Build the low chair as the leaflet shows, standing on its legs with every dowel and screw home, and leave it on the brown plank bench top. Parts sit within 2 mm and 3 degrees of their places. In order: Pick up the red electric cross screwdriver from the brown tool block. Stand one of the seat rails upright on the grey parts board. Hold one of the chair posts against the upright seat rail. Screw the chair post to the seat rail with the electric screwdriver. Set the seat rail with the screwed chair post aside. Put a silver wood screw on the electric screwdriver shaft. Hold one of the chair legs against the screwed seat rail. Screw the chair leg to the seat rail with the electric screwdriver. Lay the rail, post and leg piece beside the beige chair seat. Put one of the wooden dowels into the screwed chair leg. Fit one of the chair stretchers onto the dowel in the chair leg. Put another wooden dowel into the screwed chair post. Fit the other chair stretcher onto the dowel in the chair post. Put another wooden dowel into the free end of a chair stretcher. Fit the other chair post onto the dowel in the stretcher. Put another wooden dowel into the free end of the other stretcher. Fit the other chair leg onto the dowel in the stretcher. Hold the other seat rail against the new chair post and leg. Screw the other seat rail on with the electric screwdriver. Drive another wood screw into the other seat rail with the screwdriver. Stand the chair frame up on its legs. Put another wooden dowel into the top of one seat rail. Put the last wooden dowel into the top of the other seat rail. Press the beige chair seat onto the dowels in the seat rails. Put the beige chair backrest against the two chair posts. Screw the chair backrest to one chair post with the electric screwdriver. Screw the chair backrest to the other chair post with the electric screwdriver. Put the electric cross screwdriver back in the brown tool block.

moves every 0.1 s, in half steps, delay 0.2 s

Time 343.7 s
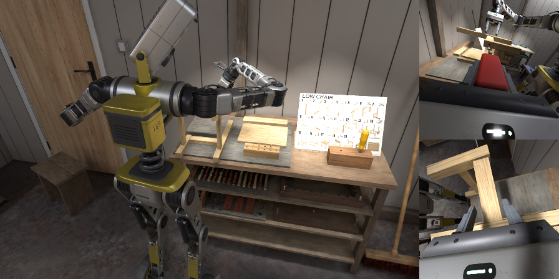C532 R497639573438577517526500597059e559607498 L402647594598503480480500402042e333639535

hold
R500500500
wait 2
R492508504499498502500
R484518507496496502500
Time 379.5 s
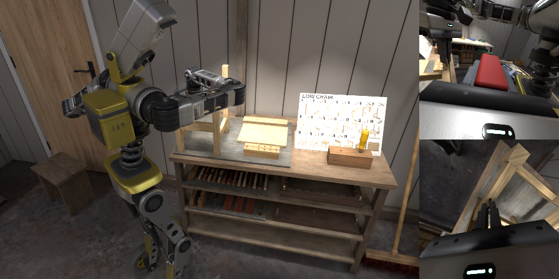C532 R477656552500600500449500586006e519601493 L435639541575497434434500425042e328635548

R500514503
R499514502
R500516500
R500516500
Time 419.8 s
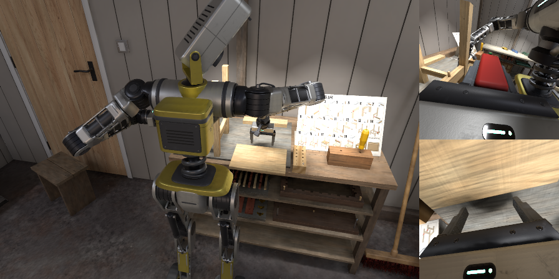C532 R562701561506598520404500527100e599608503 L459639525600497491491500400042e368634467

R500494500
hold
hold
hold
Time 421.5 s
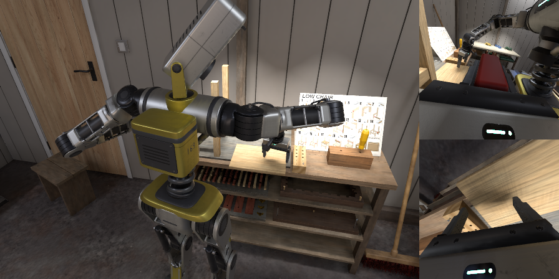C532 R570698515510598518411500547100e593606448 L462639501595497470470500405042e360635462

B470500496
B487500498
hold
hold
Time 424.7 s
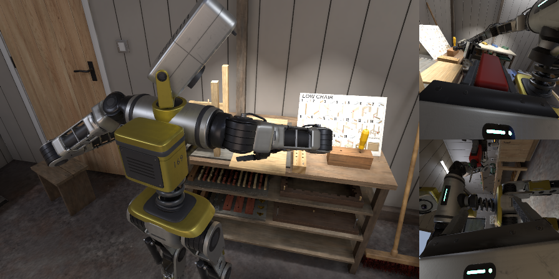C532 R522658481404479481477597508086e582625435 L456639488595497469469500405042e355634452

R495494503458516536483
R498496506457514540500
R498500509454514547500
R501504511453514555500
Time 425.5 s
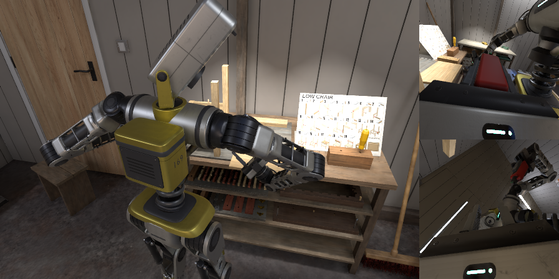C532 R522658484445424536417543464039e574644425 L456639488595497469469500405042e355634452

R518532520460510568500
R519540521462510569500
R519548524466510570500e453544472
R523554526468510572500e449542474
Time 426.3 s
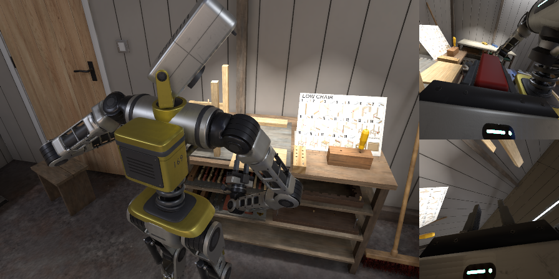C532 R530677494529442576426436480039e555662417 L456639488595497469469500405042e355635452

R521588538482510576500e461518507
R514588540484510570500e463516511
R507582536489508561500e466512513
R497564526494504542500e473510514
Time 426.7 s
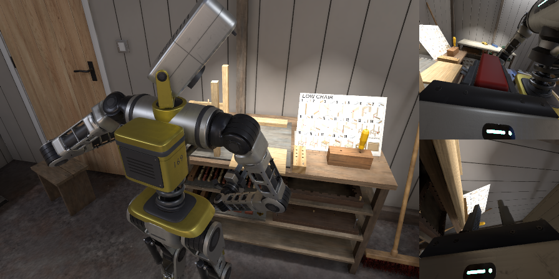C532 R535697503560484579479402497039e546666419 L456639488595497469469500405042e355634452

R492540516497502523500e478506511
R494518508e488502506
hold
R500500500499500502500
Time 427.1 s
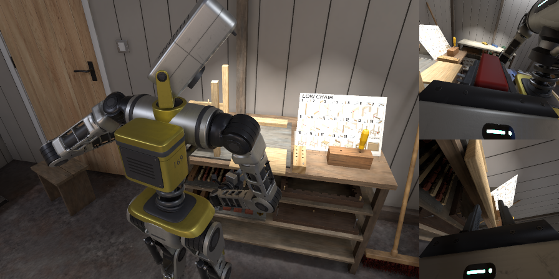C532 R534707507563499577500400500039e540667421 L456639488595497469469500405042e355634452

hold
hold
hold
R505500507
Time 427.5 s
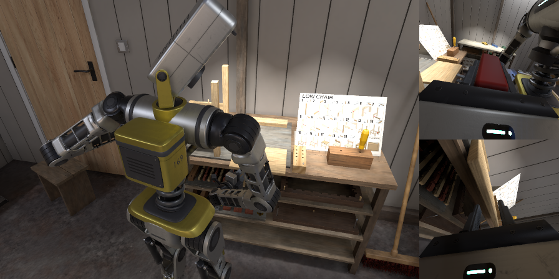C532 R534707507563500577501400500039e541667421 L456639488595497469469500405042e355634452

R510500516
R517500524
R521502528
R524502530
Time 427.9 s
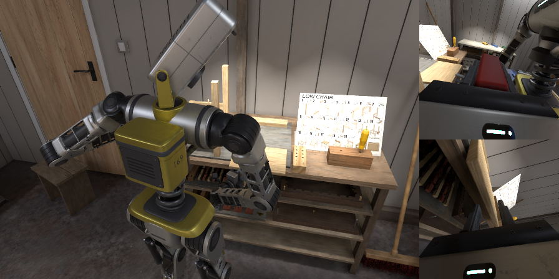C532 R537708511563500577500400500039e541667423 L456639488595497469469500405042e355634452

R523500532
R523500532
R523502529
R518500522e504494521
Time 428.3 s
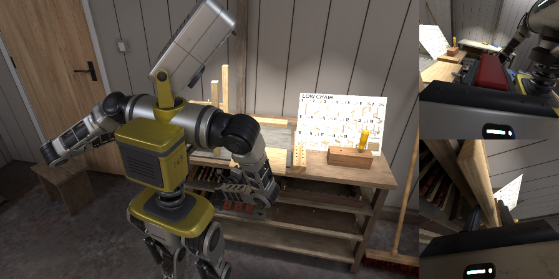C532 R542708518563500577500400500039e541666427 L456639488595497469469500405042e355634452

R512500517e503494518
R505500509500500500500e501498508
R506500508500500500462
hold
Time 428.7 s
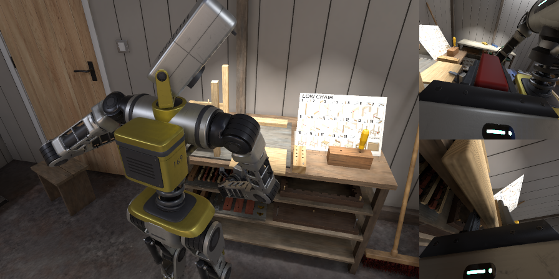C532 R544708520564500577500400500038e541665429 L455639487595497469469501405042e355634452

R505498507
hold
hold
hold
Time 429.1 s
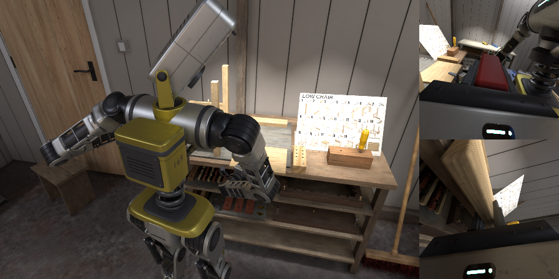C532 R544708521564500577500400500018e542665430 L456639488595497469469500405042e355634452

R500490500
R500478500
R500466500
R500456500
R500444500505498497500
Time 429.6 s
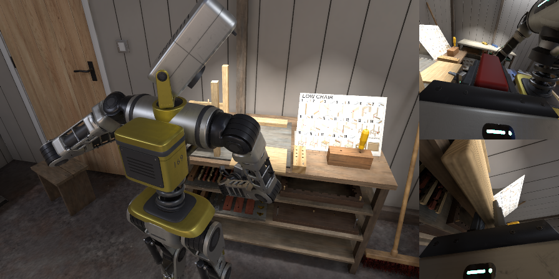C532 R544705521563502577502400502018e544665428 L456639488595497469469500405042e355634452

R501440498508494496500
R507452495515480494500e549480484
R510468490519464492500e565470478
R515484491518454494500e567462475
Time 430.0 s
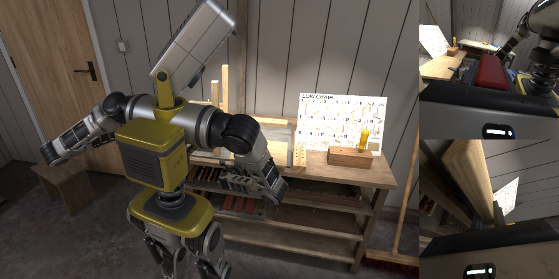C532 R544694521560500580501400499018e552662424 L456639488595497469469500405042e355635452

R516494493515450494500e559460481
R518500494511450496500e556458489
R521502494505450497500e551456498
R524504496501450496500e545454505
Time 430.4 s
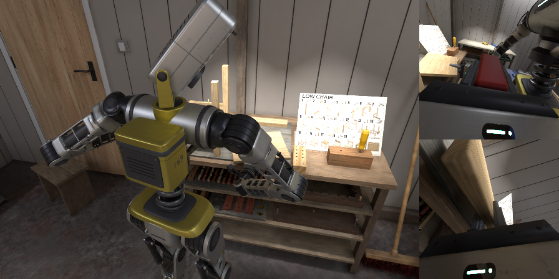C532 R547692519526488596500401488018e567652420 L456639488595497469469500405042e355635452

R525508497497452495500e537456515
R525514497491452495500
R528520497488456496500
R524532499490468497500
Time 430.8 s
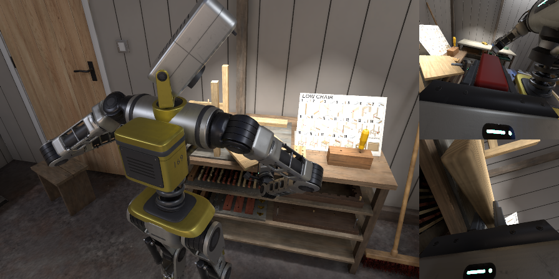C532 R552694518486491599501400491018e576641422 L456639488595497469469500405042e355634452

R513542500493482499500
R504540498497492500500
R501530498
R498524499
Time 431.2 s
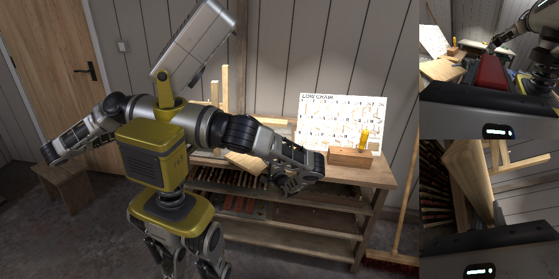C532 R557703517464501593500400501018e575641428 L456639488595497469469500405042e355634452

R499516502
R500506500
hold
hold
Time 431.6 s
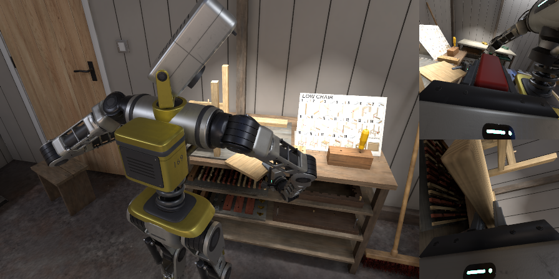C532 R557708517464500593500400500018e571645430 L456639488595497469469500405042e355634452

R500500500500500500520
hold
hold
hold
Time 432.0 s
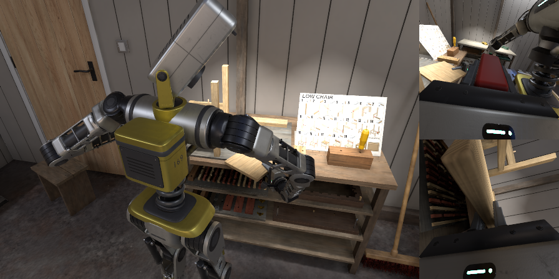C532 R557706517464498593500400498033e571645430 L456639487595497469469500405042e355634452

R500516497
R505516484
R514516467
R522516441
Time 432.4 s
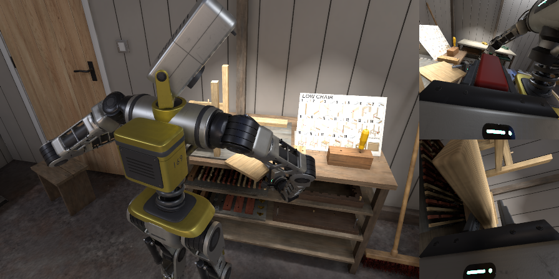C532 R557706517464498593500400498037e571645430 L455639487595497469469501405042e355634452

R529514423
R520494434
R507480444e530468463
R481454454500498500500
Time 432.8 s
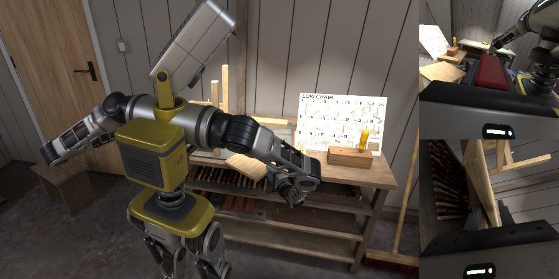C532 R562707504464500593500400500038e576642421 L456639487595497469469500405042e355634452

R453430462500496500500
R429424470500494500500
R412430478500492500500
R403442483500492500500
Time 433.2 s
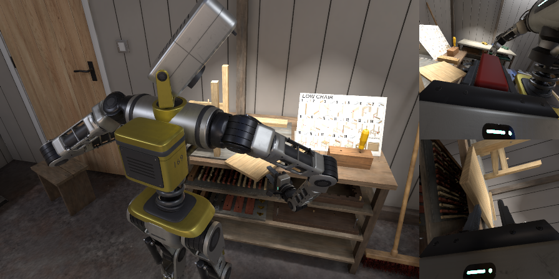C532 R553694495462500593500400500038e584631410 L456639488595497469469500405042e355634452

R403456486502494501500
R426470486502496501500
R455480489
R477490494500498500500
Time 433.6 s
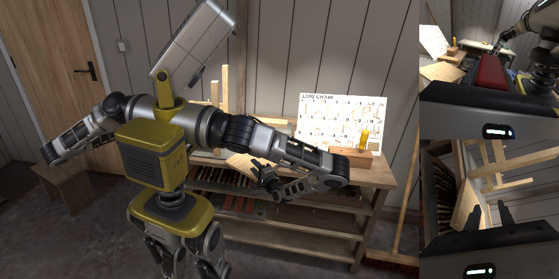C532 R534684492459500591500400500038e585629405 L456639488595497469469500405042e355634452

hold
hold
hold
hold
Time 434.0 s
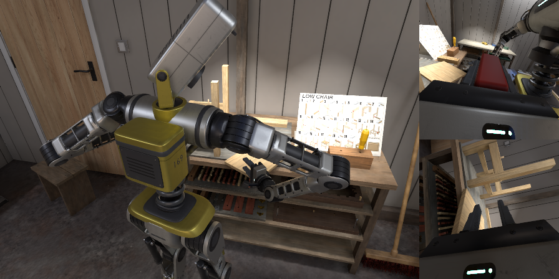C532 R530682491458500591500400500038e585629404 L456639488595497469469500405042e355634452

B500500501
B496500511
B489500528
B483499545
L497498497 B479499553
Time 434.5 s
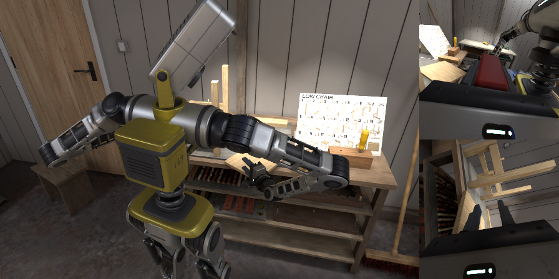C532 R527683492455500589500400500038e584629408 L453639486596497473473500404042e353634446

R500500500e502496507 B480499552
B484499542
B490500526
B500500505
